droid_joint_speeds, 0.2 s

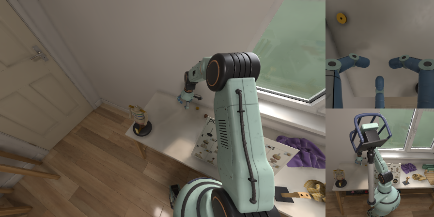R joints 2 44 85 0 44 -118, 571 -21 138, 2 -1 -100, -44 90 -1, 40, tips 0 -30 133, 23 14 133, -24 14 133. Torso joints 304. Base. Camera 45 202 790, 61 -6 -79, -10 -99 0

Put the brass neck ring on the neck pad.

[0.32, 0.32, -0.29, 0.06, -0.04, 0.25, 0.73, 0.000, 0.008, -0.004, 0.003, -0.002, -0.001, -0.002, 0.001, 0.000, 0.000, 0.000, 0.000, 0.00]
